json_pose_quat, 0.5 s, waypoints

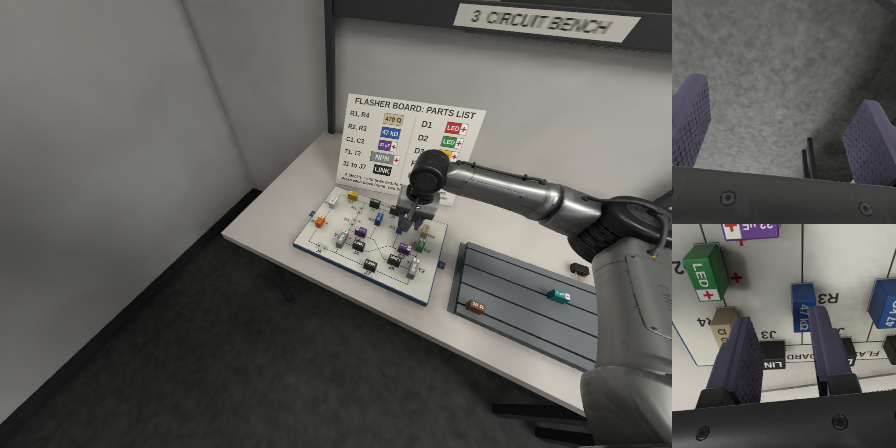R 500 -385 70, 1 -1 -100, 70 71 0, 34. L 526 452 264, 0 0 -100, 64 -77 0, 94. Base. Head -25 52. Camera 228 -32 559, 56 -26 -79, -42 -91 0
{"right": {"position": [0.500, -0.385, 0.070], "rotation": [0.008, 0.380, 0.925, -0.003], "gripper": 0.034}, "left": {"position": [0.526, 0.452, 0.264], "rotation": [0.000, 0.940, 0.341, 0.002], "gripper": 0.094}, "base": [0.000, 0.000, 0.000], "head": [-0.435, 0.906]}

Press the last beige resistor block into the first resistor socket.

{"right": {"position": [0.372, -0.478, 0.070], "rotation": [0.001, 0.334, 0.943, -0.002]}}
